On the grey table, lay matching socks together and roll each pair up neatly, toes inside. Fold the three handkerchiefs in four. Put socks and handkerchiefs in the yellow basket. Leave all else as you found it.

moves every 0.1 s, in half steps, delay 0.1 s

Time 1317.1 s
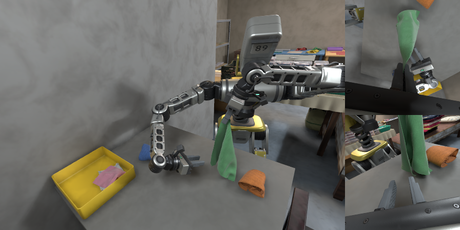C527 R523636397586534537540500408028e478594445 L547588399466593517455500410002e637547387

hold
hold
hold
hold
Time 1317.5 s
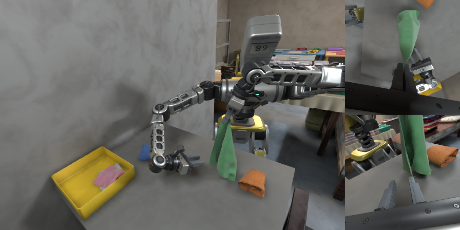C527 R523636397586534537540500408028e478594445 L547588399466593517456500410002e637547387

hold
hold
hold
hold
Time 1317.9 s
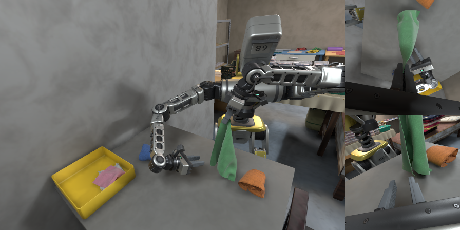C527 R523636397586534537540500408028e478594445 L547588399466593517456500410002e637547387

hold
hold
R502502498
R507502495
R515504489
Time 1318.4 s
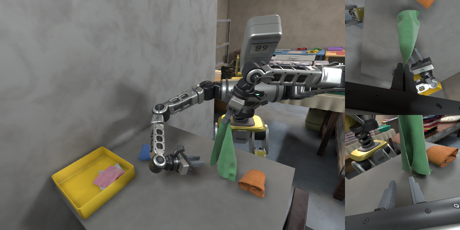C527 R523637397586534537540500408028e478594445 L547588399466593517456500410002e637547387

R521506486
R521508486
R519508488
R519506490
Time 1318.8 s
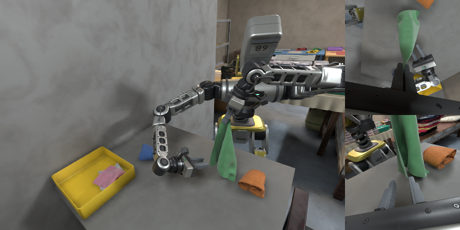C527 R527638394586534537540500408028e479596442 L547588398466593517456500410002e637547387

R519506494
R519508496
R520508500
R522508504
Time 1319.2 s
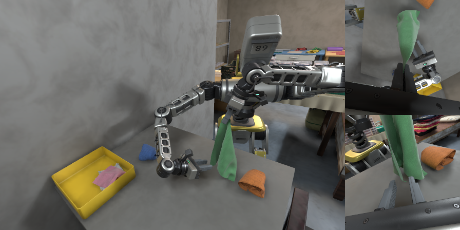C527 R531640393586534537540500408028e481597441 L547588399466593517456500410002e637547387

R521508508
R523508512
R523508514
R517508512
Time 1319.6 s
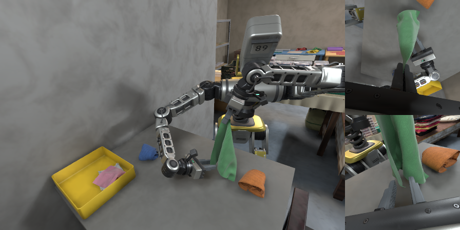C527 R536641395586534537540500408028e480598442 L547588399466593517456500410002e637547387

R509504507
R504502504
hold
hold
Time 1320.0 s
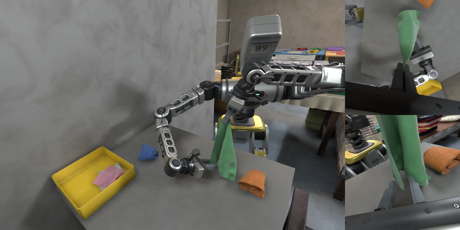C527 R538642397586534537540500408028e480598443 L547588399466593517456500410002e637547387

hold
hold
hold
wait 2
R500500500500500500496
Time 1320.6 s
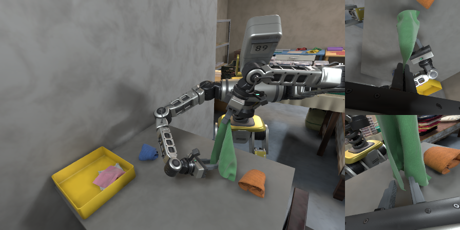C527 R538642397586534537540500408028e480598443 L547588399466593517456500410002e637547387

hold
R500500500500500500496
hold
R500500500500500500496
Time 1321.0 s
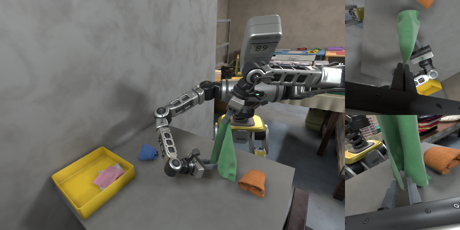C527 R538642397586534537540500408020e480598443 L547588399466593517456500410002e637547387

hold
R500500500500500500496
hold
R500500500500500500497
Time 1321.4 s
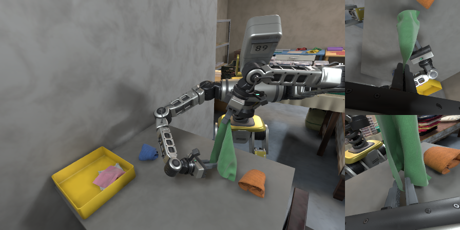C527 R538642397586534537540500408012e480598443 L547588399466593517456500410002e637547387

hold
R500500500500500500497
hold
R500500500500500500497
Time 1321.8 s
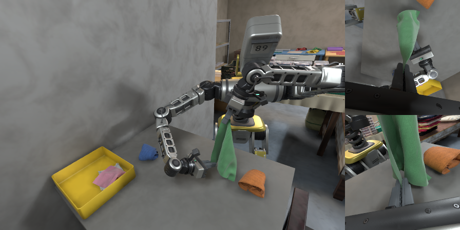C527 R538642397586534537540500408002e480598443 L547588399466593517456500410002e637547387

hold
hold
R500500500500500500505
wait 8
R496498502500502504500
R489494505497504508500e489482513 L502500500500500502500
R479488510495508514500e479470528 L504500500501502506500
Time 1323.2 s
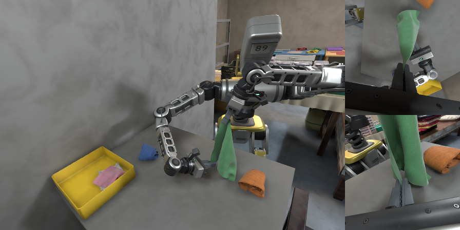C527 R538642397586536536539500408002e479598444 L547588398466593517456500410002e637547387

R471482513494512518500 L506500501503502508500
R466480515494516522500 L508500501503502506500
R466478515494516522500 L508500503503502506500
R468476515494516522500 L508500503505502509500
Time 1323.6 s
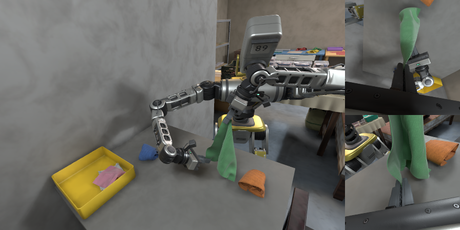C527 R532639399584547528531501405002e474591452 L548588399462591519454500411002e640549385

R470476517494514522500 L508500501505502509500
R472474517496514522500 L508500503505504509500
R472474519496514520500 L508500505503504508500
R474472520496516522500 L508500505505502509500
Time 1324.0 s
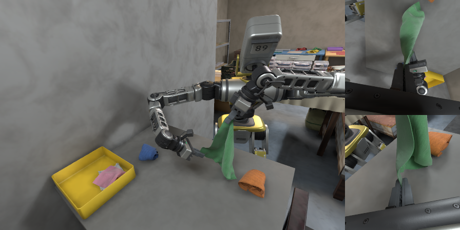C527 R525633403576563515519501402002e471586464 L550588399456587524452500412002e644552384

R476470522498514522500 L510500503507500511500
R476470524500514522500 L512502505507502513500
R476470524502514522500 L510502505507502513500
R476466524500514522500 L510502505507502511500
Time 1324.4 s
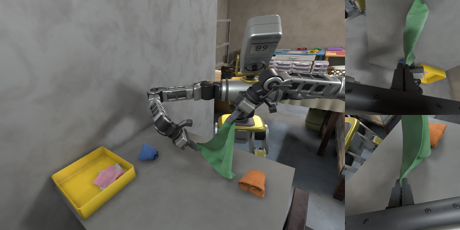C527 R520627408566575506507501400002e469582474 L552588400450582528451500413002e650555382

R478464524500514524500 L510502505507502511500
R480464524500514524500 L511502507507502513500
R482464522500514522500 L511502507507502513500
R486464519500514522500 L509502507507502511500e526516497
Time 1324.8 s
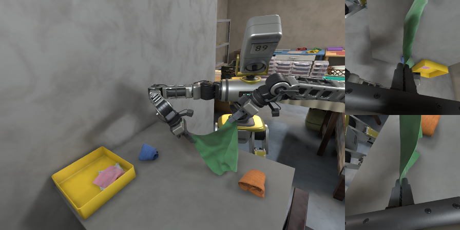C527 R515619413552585499496501400002e469580483 L554589402443576533450500413002e655560380

R488462517502514522500 L509502507507502511500
R490462517502514522500 L509504507507502513500
R492462517504512522500 L511504509509502513500
R494460516506512521500 L511502509509502513500
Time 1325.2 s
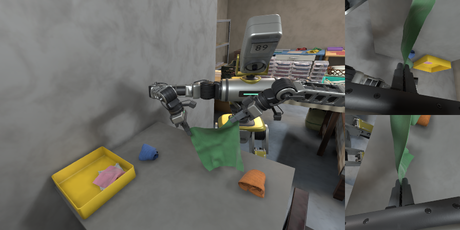C527 R512611417537593495486500401002e470578486 L556589403437568537449500414002e661564380

R496458516506512521500 L509502509509502513500
R498458516506512521500 L509502509509502515500
R498458516506512523500 L511504509509502515500
R500456516506512523500 L511504509509502513500
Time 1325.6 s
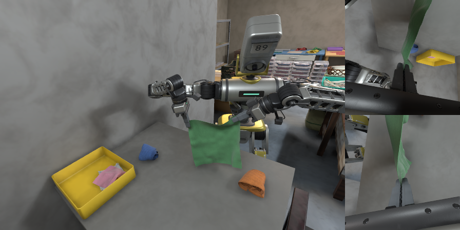C527 R511602421521598496476501403002e469576483 L558590405431559542448500415002e666571379

R503456514504512520500 L509504509507502513500
R503468510503508514500 L507502509505502511500
R503480506503506508500 L505502507505502507500
hold
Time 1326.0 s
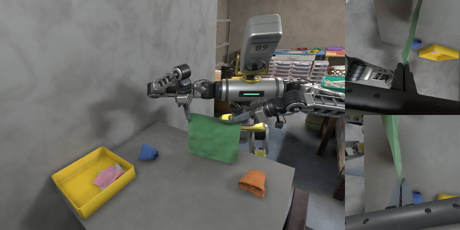C527 R512594423508600497470500405002e469573476 L560590407427551545447499415002e671577380

R500498500
R500500500500500500500
R500500500
hold
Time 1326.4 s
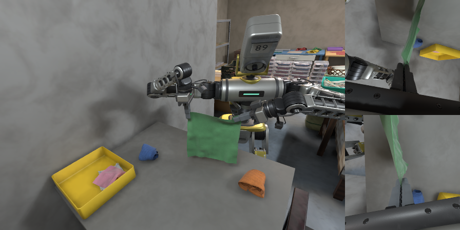C527 R512593424507600498468500405002e470572475 L560591407427550546446500416002e671578380

hold
hold
hold
hold
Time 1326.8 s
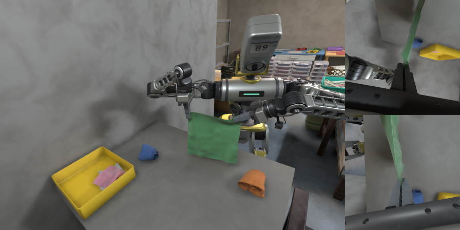C527 R512593424507600498468500405002e470572475 L560591407427550546446500416002e671578380

hold
hold
hold
hold
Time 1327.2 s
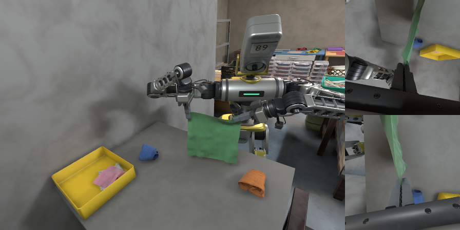C527 R512593424507600498468500405002e470572475 L560591407427550546446500416002e671578380

hold
hold
hold
hold
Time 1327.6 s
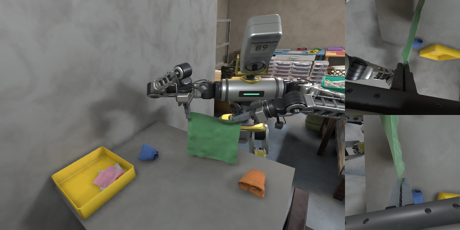C527 R512593424507600498468500405002e470572475 L560591407427550546446500416002e671578380

hold
hold
R498504498 L500504498
R497510494502500500500 L501510494500500502500
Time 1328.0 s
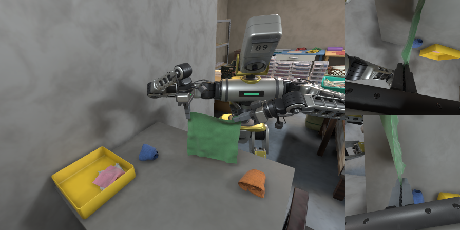C527 R512593423507600498468500405002e470572475 L560591407427550546446500416002e671578380

R491518487504500498500 L499520486502498504500
R488524483506500499500 L498526478504496504500
R488526479506500499500 L496528476
R488524475506500499500e501498486 L495524473
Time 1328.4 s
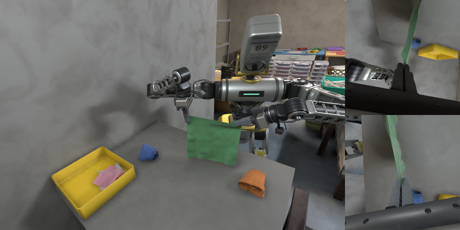C527 R510597421508600502468504405002e469573474 L560595404425547546448500415002e672582380

R491522471506500499500e502494482 L491522473500498500500
R491522471506500499500 L489522471
R491522471506500499500 L491522471
R491524471504500498500 L491522473498498500500
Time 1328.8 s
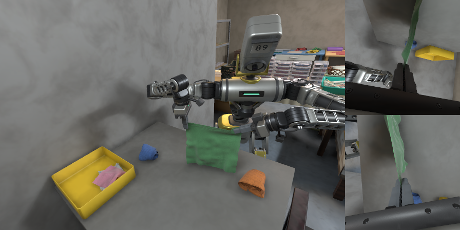C527 R508602415509599507469509405002e470573470 L558600398424547545449500414002e671586380

R491524473504500498500 L491524473498498498500
R490524475504500498500 L491524473
R491524473502500498500 L491524473
R493524473502500498500 L493526473498500498500
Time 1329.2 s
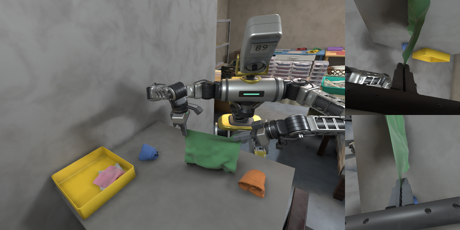C527 R506607409510599510469513406002e470574466 L556605392424548544449500414002e668589380

R492526475504500498500 L492526475
R490526475 L492524475498500498500
R491524473504500500500 L491526473
R491524473 L491526473498500498500e486506499
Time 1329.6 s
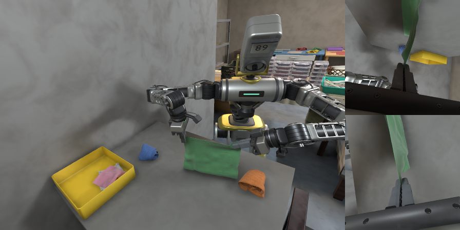C527 R504613403511599513469515406002e471575462 L554610386425550544449500414002e666591380

R492526475 L493526473498500498500e486504499
R490526475 L492524475498502496500e482504498
R491524473 L492524475498502496500e478506498
R491524473498502500500 L491524473496502496500e476504498
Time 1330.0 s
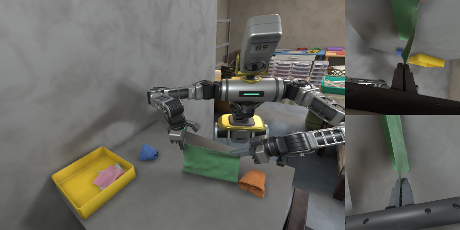C527 R502618397511598514469517406002e472576457 L552616381427552544448500414002e662593379

R492524475 L491524473496502496500e478506500
R492526475496500500500 L491526473496502496500e478504500
R491526473 L493526473e476502498
R490522475498500502500 L492524475498502496500e476504500
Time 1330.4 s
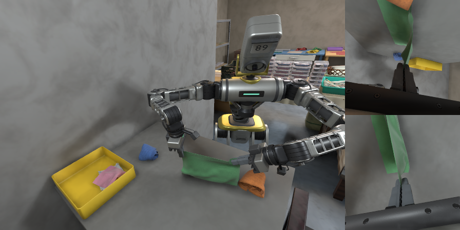C527 R501624392511599512469515406002e473578454 L550621375429555544447500415002e657594379

R494516481 L494518481e480504500
R495510489 L495510487498500498500
R499506494498500500500
R500502498
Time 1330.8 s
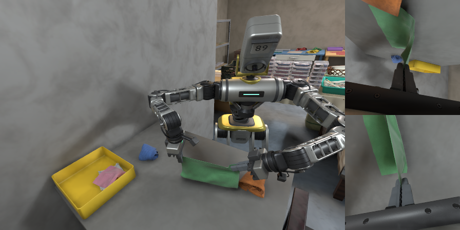C527 R499627388511599511469514406002e474579451 L549625371430556544447500415002e653595379

hold
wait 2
R500500502 L502502502498504500500
R500500504498500502500 L502504504496508498500
R501504508494500501500 L503508506490512497500
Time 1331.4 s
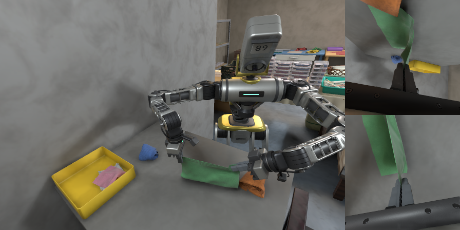C527 R499627388511599511469513406002e474579451 L549625371430556544446499416002e652595379

R501506512492502503500 L505510511486518495500
R501506512490502503500 L507510513486520495500
R501506512490502503500 L507510511486520495500
R501508512492502503500 L507510509486522495500
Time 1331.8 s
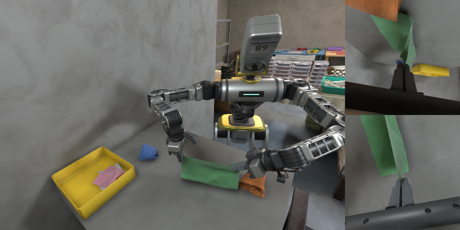C527 R500628390509599506468508406002e472579456 L550626373437561547438495422002e650593379

R501508512492502503500 L505510509484522494500
R501508512492500501500 L505510509484520494500
R501508512492500501500 L507510511482518496500
R501508512494500503500 L507510511482518496500
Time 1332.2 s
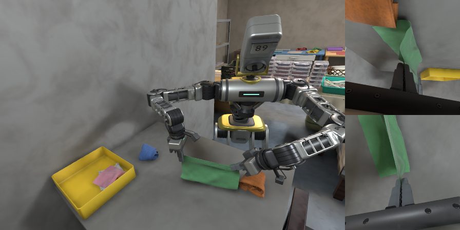C527 R500630393507600498467500406002e471580461 L551629376447569549425489435002e646591379

R501508510494502503500 L505510509482518496500
R499510510494502503500 L505510509482518496500
R499510512494500501500 L505510509482518498500
R501508512496500502500 L505510509480518498500
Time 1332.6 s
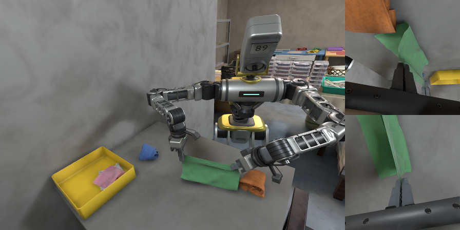C527 R501631395505600493467495406002e470580465 L552631378454576547418484446002e644590378

R501508510496500504500 L505510509480518496500
R501510510494500503500 L507510509482518496500e496484500
R499510512494500503500 L507510509482518496500e498484500
R499510512494500501500 L505510509482518498500e496488500
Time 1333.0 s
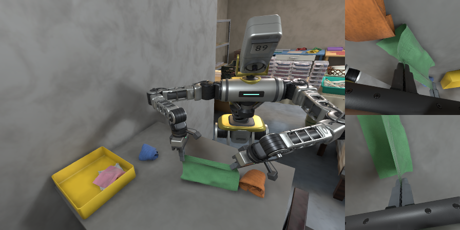C527 R501634397503599488467490406002e470581469 L553633380462583541410478462002e643587378

R499512512494500503500 L505512509482518498500e498490500
R499512512494502503500 L507514509482518498500
R499512512494502503500 L507514511482518500500
R499514512494500503500 L507512511482518502500
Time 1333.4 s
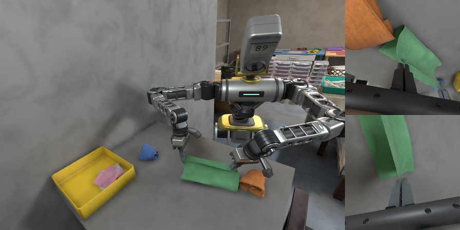C527 R502636400502599483467485407002e469581473 L554635382468588534406474477002e642585378

R499514512492500503500 L507514509480516500500
R499514512492500503500 L507516509480516500500
R501514512494500503500 L507516511482518502500
R501516514494502503500 L509518509482518502500
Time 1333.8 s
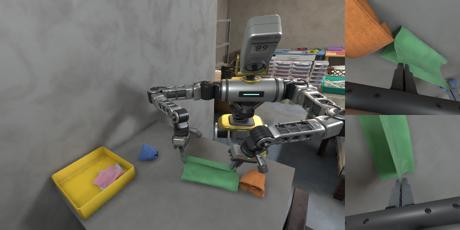C527 R502638401500598478468479408002e469582478 L554638384470591527405471491002e642584378

R499516514494502503500 L509518509482518500500
R499518514492500503500 L509518511482518500500
R499518514492500503500 L509520511482516502500
R499520514491500505500 L511524511480514504500
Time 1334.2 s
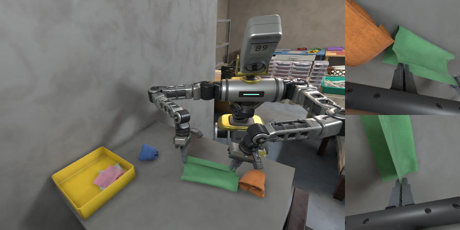C527 R503642404498596473468474409002e469582482 L555641387471594519405469508002e643584378

R499522514491502505500 L511524511480514504500
R500524516492502503500 L511526513478514502500e506490499
R498522516492500503500e502498520 L509526513480512502500
R497518512494500503500 L509520509484510500500
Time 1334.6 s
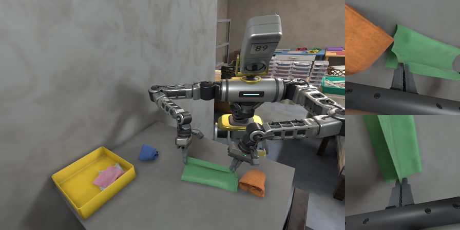C527 R504647407496594466468466411002e470582487 L556647390468595507409468525002e645584378

R495510508 L508514505490506499500
R495506506
L506504501
R494502501 L506502499500500498500
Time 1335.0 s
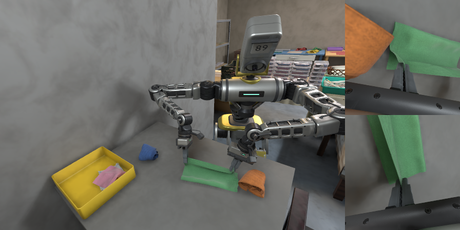C527 R505649409495593463469463412002e470581489 L557649391467595500411469532002e644583378

L506502499
hold
hold
L504502498
R496500500500502502500
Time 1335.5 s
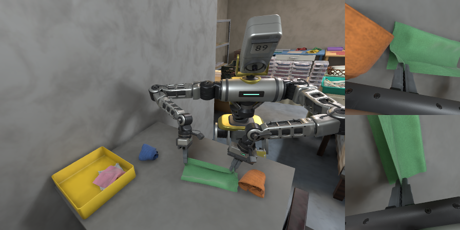C527 R505649409495593463469463412002e470582489 L557649391467594501411469533002e645583378

hold
L502502500
hold
hold
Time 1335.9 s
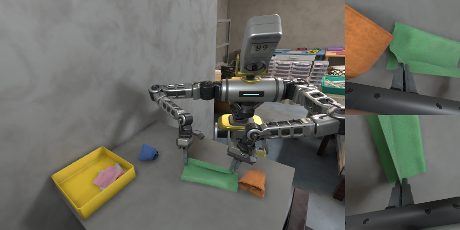C527 R505649409495593462469463413002e470582488 L557649391468595501411469533002e644583378

hold
R496498498502500500500 L504498496
R496494496504500500500 L503494494
R495486489506500499500 L501486488
R496480483508500499500 L502480484
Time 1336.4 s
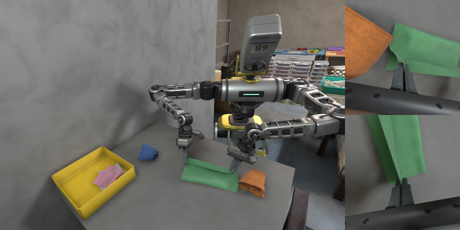C527 R505649408495593464469464412002e470582488 L557649391468595501411469532002e644583378

R494476479508500499500 L500476482
R494476479510502497500 L500476482500498500500
R494476481510502497500 L498476480
R494478481510500497500 L498478480
